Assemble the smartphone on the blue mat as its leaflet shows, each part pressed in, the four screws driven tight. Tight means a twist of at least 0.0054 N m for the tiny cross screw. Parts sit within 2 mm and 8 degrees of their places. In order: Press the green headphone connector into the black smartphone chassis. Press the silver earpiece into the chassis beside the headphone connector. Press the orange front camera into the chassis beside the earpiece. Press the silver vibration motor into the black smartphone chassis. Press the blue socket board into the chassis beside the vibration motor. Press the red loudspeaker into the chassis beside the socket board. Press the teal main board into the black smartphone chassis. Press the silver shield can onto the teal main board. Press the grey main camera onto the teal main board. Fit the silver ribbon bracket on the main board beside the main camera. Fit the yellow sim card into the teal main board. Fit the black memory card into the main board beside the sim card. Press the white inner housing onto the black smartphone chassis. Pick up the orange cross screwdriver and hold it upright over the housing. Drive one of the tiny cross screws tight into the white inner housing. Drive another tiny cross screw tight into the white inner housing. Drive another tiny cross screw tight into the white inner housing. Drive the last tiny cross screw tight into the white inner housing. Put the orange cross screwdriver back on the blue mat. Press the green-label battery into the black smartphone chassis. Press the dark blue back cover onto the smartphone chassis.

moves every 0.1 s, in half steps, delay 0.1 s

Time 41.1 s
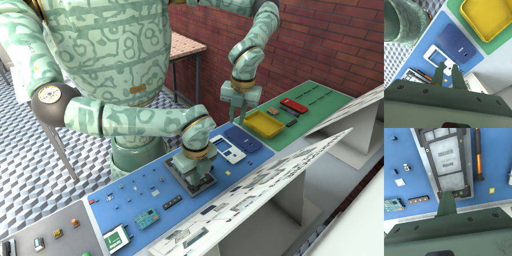C540 R497634349500600500581500559000e426564347 L531614392500600500592500460020e558542457

hold
R499502502
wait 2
R489486501500500500516
R475472501
R446476498
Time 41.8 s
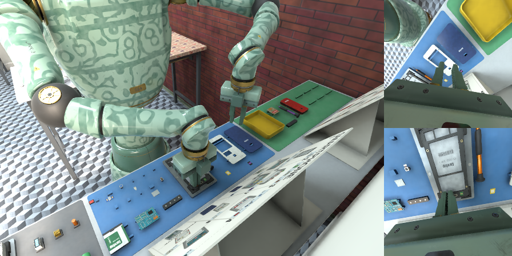C540 R496634349500600500581500559016e425565346 L531614392500600500592500460020e558542457

R419492498
R402500499
R396500497
R394500497
R394502499
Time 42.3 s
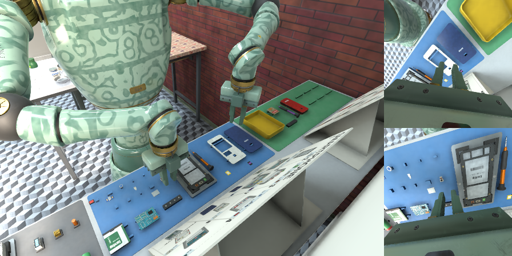C540 R476631348501600499581500559016e404564336 L531614392500600500592500460020e558542457

R394502499
R398500498
R411500498
R427504499
R454510499
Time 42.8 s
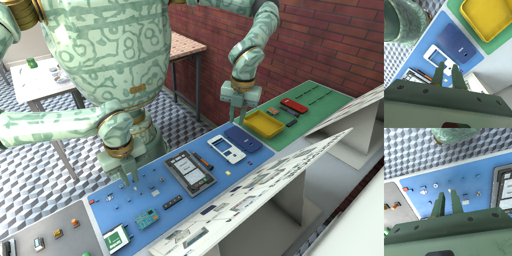C540 R449631348501600499581500559016e379562333 L530614392500600500592500460020e558542457

R479514500
R491512501
hold
R498502499
R500500500
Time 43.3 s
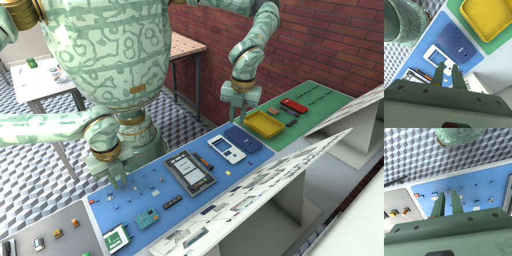C540 R443634347500600500581500559016e373562334 L531614392500600500592500460020e558542457

hold
hold
hold
R500504500
R500510500
R500510500
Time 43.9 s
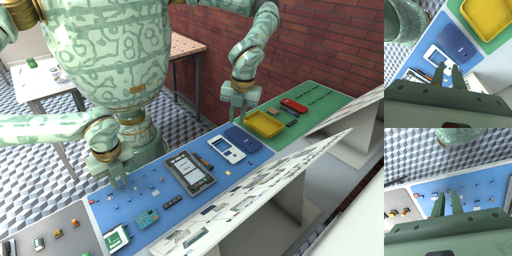C540 R443634347500600500581500559016e373563334 L531614392500600500592500460020e558542457

R499508502
R499506502
R499506502
hold
R500500500
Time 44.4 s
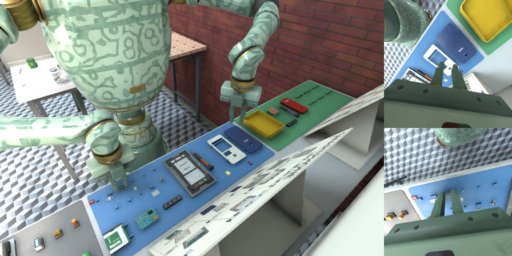C540 R443637348500600500581500559016e373564334 L531614392500600500592500460020e558542457

R500498500500500500493
hold
hold
hold
R505480504
R515464511
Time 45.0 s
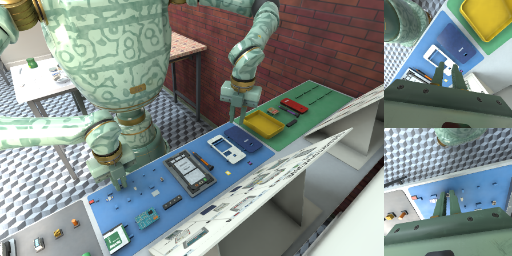C540 R443637347500600500581500559009e373564334 L531614392500600500592500460020e558542457

R540472527
R563488540
R578496551
R585498555
R585500555
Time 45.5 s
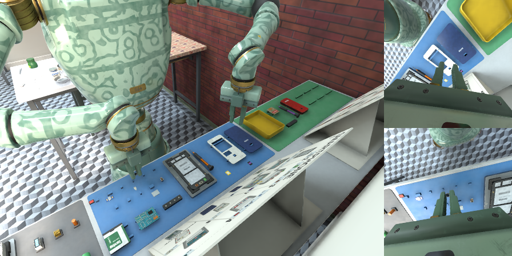C540 R455631355500600500581500559009e387565334 L531614392500600500592500460020e558542457

R585500555
R584498555
R580498554
R571498549
R559500539
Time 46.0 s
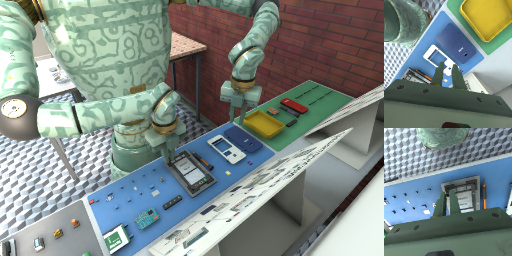C540 R478631370499600500581501559009e413567341 L531614392500600500592500460020e558542457

R539504524
R519510512
R506508506
R501504502
hold
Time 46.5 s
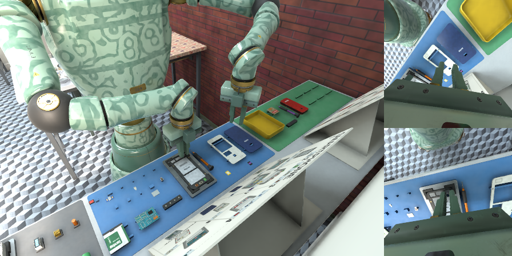C540 R488633376500600500581500559009e422568347 L531614392500600500592500460020e558542457

hold
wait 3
R498502499
R496504501
R496504501
R498502499
